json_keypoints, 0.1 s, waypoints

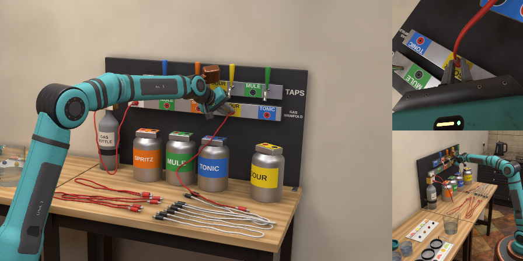R 780 -637 1078, 58 -64 -50, 21 71 -67, 14. Camera -1212 -557 1493, 97 2 -24, 3 -100 3
{"arm": {"points": [709.8, -559.8, 1137.8, 776.0, -648.9, 1089.0, 783.2, -624.3, 1066.1]}}

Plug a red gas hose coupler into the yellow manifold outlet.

{"arm": {"points": [716.7, -561.6, 1135.8, 784.7, -645.7, 1082.8, 789.1, -631.1, 1069.3]}}
